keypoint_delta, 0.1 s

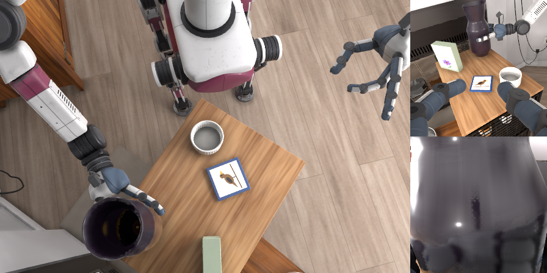R -181 803 -3, 51 0 -86, -86 0 -51, 126, tips 0 -77 144, 23 73 146, 0 73 146, -23 73 146. L 286 636 292, -82 26 -51, -47 23 85, 34, tips 0 30 145, 23 -102 129, 0 -22 147, -23 -102 129. Camera 925, -1 97 26, 100 1 0

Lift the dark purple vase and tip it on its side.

R500500500t500502501i500494501m500494501r500494501 L500500500507496487493503513t500491498i500503503m500515495r500503503
